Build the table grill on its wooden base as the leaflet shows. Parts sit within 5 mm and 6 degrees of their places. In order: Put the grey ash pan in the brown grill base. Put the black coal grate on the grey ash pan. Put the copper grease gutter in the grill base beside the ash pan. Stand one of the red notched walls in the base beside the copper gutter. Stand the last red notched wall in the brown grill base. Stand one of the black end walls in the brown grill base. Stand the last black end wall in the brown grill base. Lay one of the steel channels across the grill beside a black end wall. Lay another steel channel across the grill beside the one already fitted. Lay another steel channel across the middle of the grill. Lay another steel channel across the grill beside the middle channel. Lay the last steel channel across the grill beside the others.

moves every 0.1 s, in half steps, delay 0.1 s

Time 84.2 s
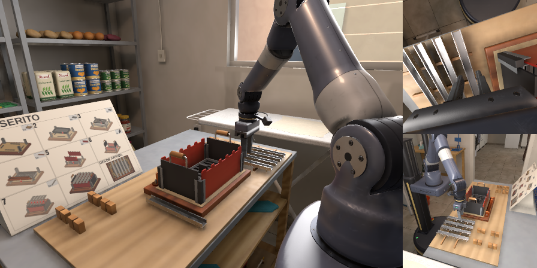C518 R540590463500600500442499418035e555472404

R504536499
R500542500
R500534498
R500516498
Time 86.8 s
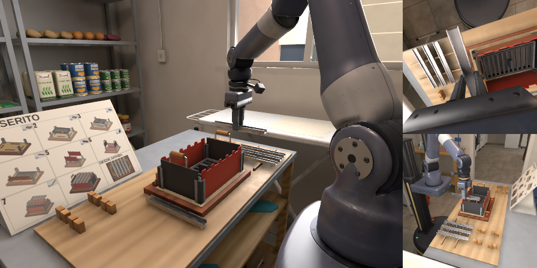C518 R526560449500600500442500418022e554457382

R429502431
R427510431
R429514431
R429516431
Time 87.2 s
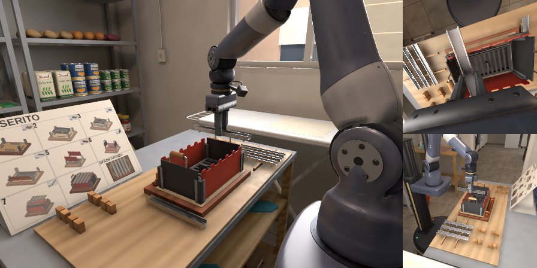C518 R510562434500600500442500418022e548455375

R429514431
R431514433
R434514436
R444512445
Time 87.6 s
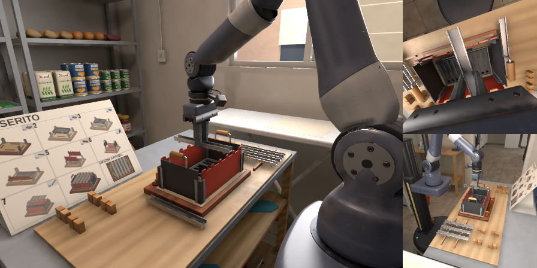C518 R494565419500600500442500418022e542455371

R461508460
R477504476
R490500490
hold
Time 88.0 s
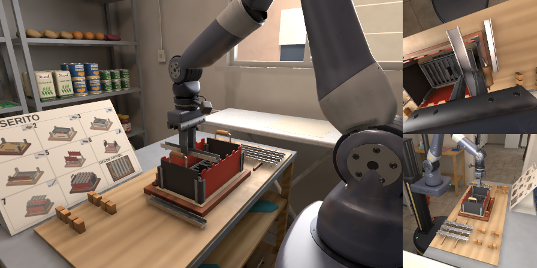C518 R488567413500600500442500418022e539456369

R502498500
hold
R502500500
R500508502500502500500
R501518504
R501522504
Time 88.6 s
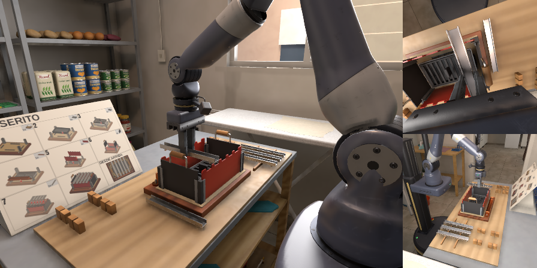C518 R488568413500600500442500419022e538457370

R500524502
R502520500
R502516500
R502512500
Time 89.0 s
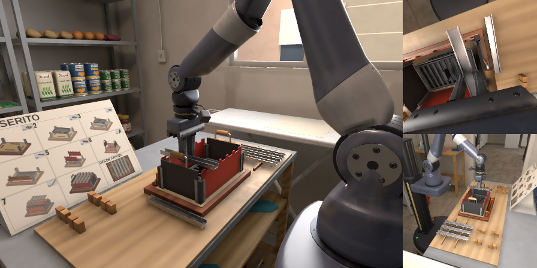C518 R488573414500600500442500419022e535458372

R500508500
hold
R502500500
hold
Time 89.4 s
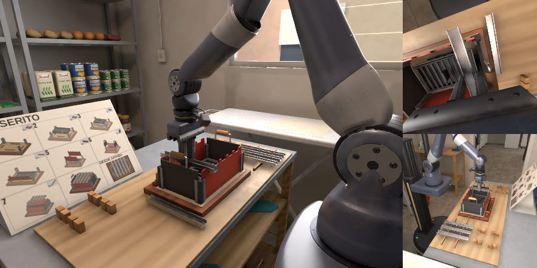C518 R488575414500600500442500419022e535459373

hold
R502500500500500500510
R502500500500500500505
hold
hold
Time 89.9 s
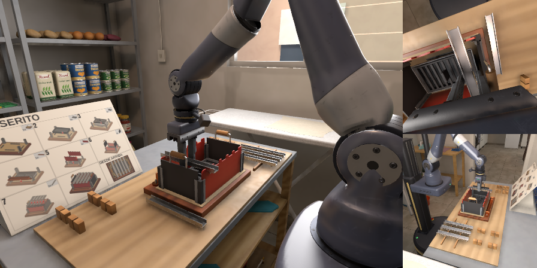C518 R488575414500600500442500419027e535459373

hold
hold
R502472500
R502444500
R502426500
